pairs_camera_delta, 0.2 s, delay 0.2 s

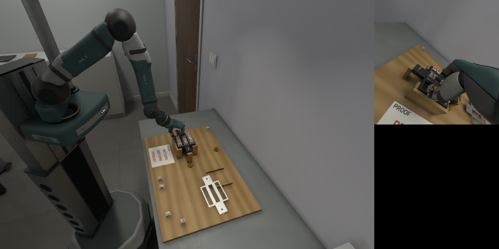R -52 65 995, 2 76 65, 97 -18 17, 9, tips 15 28 125, 16 61 126, 7 43 72. Base. Camera 773, 1 -79 -61

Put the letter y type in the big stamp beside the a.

position x=+0 y=-5 z=-4 rotation rx=+0.1 ry=-0.1 rz=+0.0 grip=-1 thumb thumb_x=+0 thumb_y=+2 thumb_z=+0 index index_x=-1 index_y=+2 index_z=+0 middle middle_x=+0 middle_y=+0 middle_z=+1 | base forward=+0 left=+0 turn_left=+0.0
